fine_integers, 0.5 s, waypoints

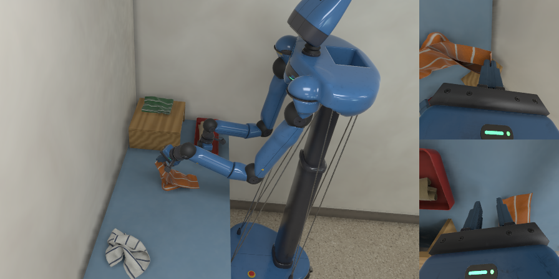R 438 -106 937, 9 0 -100, -22 97 -2, 34. L 652 86 1067, 61 -46 -64, 65 -17 74, 2. Base. Camera 471 1508 2245, -3 -81 -59, -100 -3 9
43836,-10557,93683,-3448,30360,-207,3380,65222,8614,106696,19032,12836,3524,183,0,0,0

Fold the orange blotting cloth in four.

44708,-5329,91164,-3433,30374,-155,3080,65228,8781,106763,19278,12315,2853,0,-5,14,5
